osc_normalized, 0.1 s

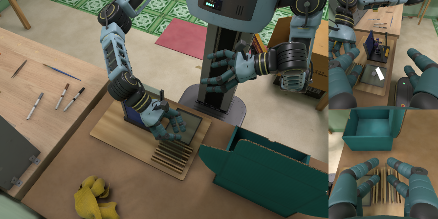R 551 29 165, 0 77 -64, 100 0 0, 13, tips 18 -15 131, 19 14 131, -19 15 131, -19 -15 131. L 377 59 286, 19 -86 -47, -98 -21 0, 83, tips 19 50 131, 19 -50 131, -19 -50 131, -19 50 131. Base. Camera 884 183 870, -47 -27 -84, -46 89 -3

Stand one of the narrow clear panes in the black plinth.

[0.000, 0.001, -0.037, 0.000, 0.000, 0.000, 0.76, 0.000, 0.000, 0.000, 0.000, 0.000, 0.000, 0.000, 0.000, 0.000, 0.000, 0.008, -0.001, 0.000, 0.000, 0.000, 0.000, 0.000, 0.000, -0.50, 0.000, 0.000, 0.000, 0.000, 0.000, 0.000, 0.000, 0.000, 0.000, 0.000, 0.000, 0.000, 0.000, 0.000, 0.000]
